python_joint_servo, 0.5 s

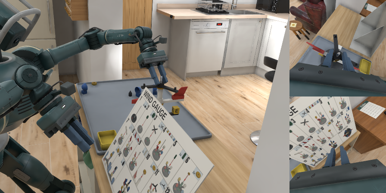R joints 141 82 -106 133 -98 90 58, 403 -341 1046, 66 -12 -74, -17 -98 0, 16. L joints 110 37 -92 78 -66 62 -15, 604 106 1049, 39 -56 -74, -82 -57 0, 29. Torso joints 267. Base. Camera 540 -933 1450, 0 91 -41, 100 2 4
right.servo_j([2.464, 1.437, -1.847, 2.316, -1.705, 1.565, 1.014])
right.gripper.move(0.016)
left.servo_j([1.920, 0.649, -1.609, 1.356, -1.153, 1.076, -0.263])
left.gripper.move(0.029)
torso.move(0.267)
base.move(0.000, 0.000, 0.000)

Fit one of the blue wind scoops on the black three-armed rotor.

right.servo_j([2.465, 1.436, -1.846, 2.317, -1.705, 1.566, 1.014])
left.servo_j([1.940, 0.689, -1.613, 1.399, -1.164, 1.083, -0.226])
left.gripper.move(0.038)
